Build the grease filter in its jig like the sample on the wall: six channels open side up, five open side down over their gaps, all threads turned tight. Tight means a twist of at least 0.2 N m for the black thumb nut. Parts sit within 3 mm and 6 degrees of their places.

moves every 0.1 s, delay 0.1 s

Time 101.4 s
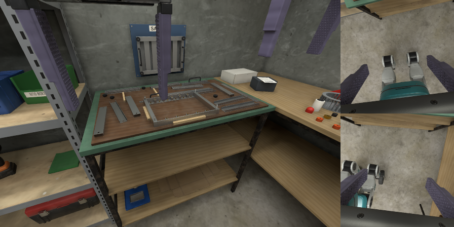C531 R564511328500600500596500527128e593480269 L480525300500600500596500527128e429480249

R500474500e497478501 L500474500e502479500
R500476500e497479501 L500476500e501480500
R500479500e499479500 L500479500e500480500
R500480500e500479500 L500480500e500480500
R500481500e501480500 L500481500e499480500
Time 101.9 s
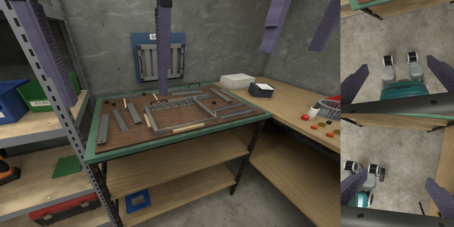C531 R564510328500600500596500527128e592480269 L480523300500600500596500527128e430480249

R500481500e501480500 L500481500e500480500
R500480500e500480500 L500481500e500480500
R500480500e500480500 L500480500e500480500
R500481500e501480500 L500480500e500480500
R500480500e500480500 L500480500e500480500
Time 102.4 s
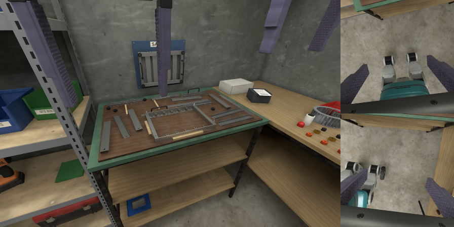C531 R564510328500600500596500527128e592480269 L480524300500600500596500527128e430480249

R500480500e500480500 L500481500e500480500
R500481500e500480500 L500481500e500480500
R500481500e500480500 L500480500e500480500
R500482500e502481500 L500482500e499480500
R500487500e504483499 L500488500e497482500
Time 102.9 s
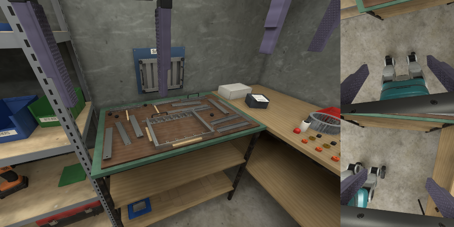C531 R564510328500600500596500527128e592480269 L480524300500600500596500527128e430480249

Re503490499 L500495500e498490500
R500499500
hold
hold
hold
L500499500
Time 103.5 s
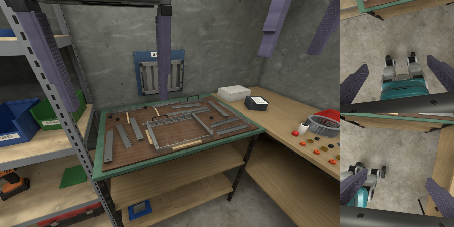C531 R564511328500600500596500527128e593479268 L480525300500600500596500527128e429479249

hold
R500501500500501501500
R500502498500502502500
R501503496499503503500
R501504495499504504500e506500494
R500506495499506505500e507500491
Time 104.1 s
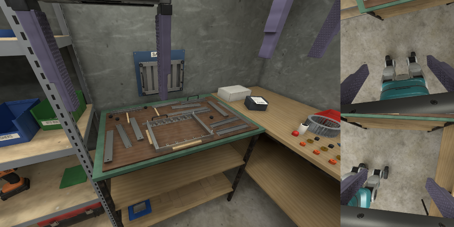C531 R564513327496600499597504524128e595480268 L480525300500600500596500527128e429479249

R499507493498507506500e510502490
R499508491497508508500e513503490
R498510490497509509500e515505488
R497511488496510511500e516506486
R495512486494511512500e517508485
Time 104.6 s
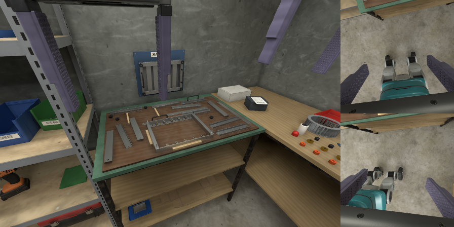C531 R564518322482598496598518508128e601481262 L480526300500600500596500527128e429479249

R492512485493513514500e518509485
R489513484491514516500e519511484
R486512482489514517500e520514484
R483510480487514519500e521516485
R479508479484515520500e522518484
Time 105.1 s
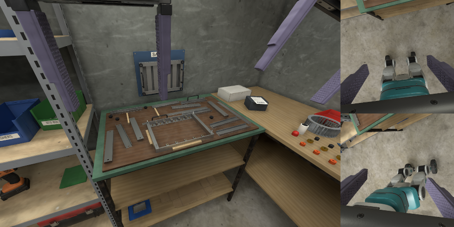C531 R557525312448585488584548475128e614489251 L480525300500600500596500527128e429479249

R476506477481516521500e521521485
R473502476478515523500e521524486
R470496476474514524500
R469490482470515524500
R471485497467518522500e518530499
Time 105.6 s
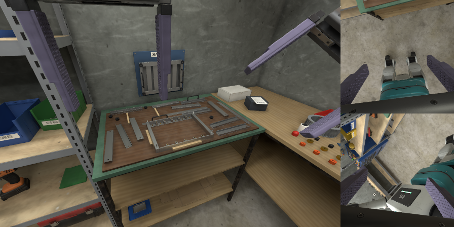C531 R543525301417551479551556435128e623499245 L480525300500600500596500527128e429479249

R477482515466520518500e516530505
R483482527465520515500e512527509
R487483532463519515500e510526509
R489483534461517516500e508525510
R490484535459515517500e507525511
